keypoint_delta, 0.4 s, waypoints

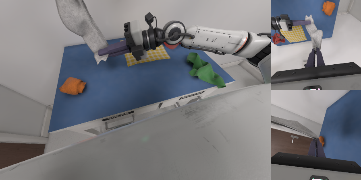R -127 232 313, -95 31 1, 30 93 22, 4. L -157 -7 316, -17 77 61, -97 0 -26, 7. Base. Head -19 58. Camera 1138, 0 85 53, 100 0 0

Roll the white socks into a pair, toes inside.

R501505499497486508498496493 L502501507507501501499501498 B500500500
